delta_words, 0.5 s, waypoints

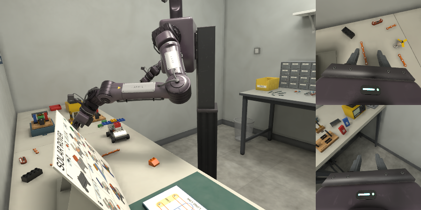R -185 264 1648, -74 64 19, 25 0 97, 42. L -405 316 809, -66 74 -14, -21 0 98, 54. Base. Camera 1233, -1 25 97, 100 6 0

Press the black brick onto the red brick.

R right 0 L left 70 down 21 near 86 ccw 34 B500500500
